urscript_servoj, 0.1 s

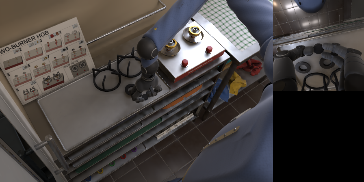R joints 91 32 -117 122 -67 -13 115, 568 -110 41, 0 1 -100, 46 89 1, 23, tips 0 -25 159, 15 20 161, -15 20 160. Torso joints 842. Base. Camera 143 457 1229, 34 -40 -85, -71 -70 4
servoj([1.5916, 0.5509, -2.0379, 2.1320, -1.1655, -0.2301, 2.0065])
rq_move(217)
set_thumb([0.000, -0.025, 0.159])
set_index([0.015, 0.020, 0.161])
set_middle([-0.015, 0.020, 0.160])
set_torso([0.842])
set_base([0.000, 0.000, 0.0000])

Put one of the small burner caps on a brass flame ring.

servoj([1.6201, 0.5761, -2.0260, 2.1538, -1.1810, -0.2032, 1.9871])
rq_move(242)
set_thumb([0.000, -0.020, 0.156])
set_index([0.015, 0.015, 0.158])
set_middle([-0.015, 0.015, 0.158])
set_base([0.000, 0.000, 0.0003])
